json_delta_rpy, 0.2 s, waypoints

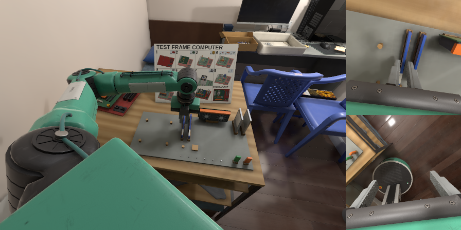R 441 -236 284, 0 0 -100, 0 -100 0, 110. L 482 296 65, -1 0 -100, 53 -85 0, 14. Base. Head 40 47. Camera 115 51 574, 52 44 -73, 64 -77 0

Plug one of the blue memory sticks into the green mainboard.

{"right": {"position": {"x": 0.1, "y": -0.1, "z": -0.1}}, "left": {"position": {"x": 0.1, "y": -0.8, "z": -16.1}, "rotation": {"roll": 0.0, "pitch": -0.1, "yaw": -0.1}, "grip": 0.12}, "base": {"forward": 0.0, "left": 0.1, "turn_left": 0.0}}
